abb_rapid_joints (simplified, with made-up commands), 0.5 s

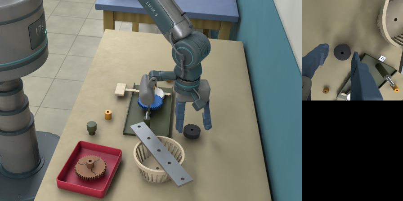R joints 26 75 55 1 49 -129, 677 -311 40, 1 0 -100, -98 -22 -1, 63. Torso joints 256. Camera 656 -1173 771, -7 80 -60, 99 12 5
MoveAbsJ [25.8,75.2,55.3,0.5,49.1,-128.8], v10, fine, tool0;
g_MoveTo 62.8;
Set_torso [256.0];

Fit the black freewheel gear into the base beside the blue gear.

MoveAbsJ [25.5,78.3,51.5,0.5,49.6,-128.5], v40, fine, tool0;
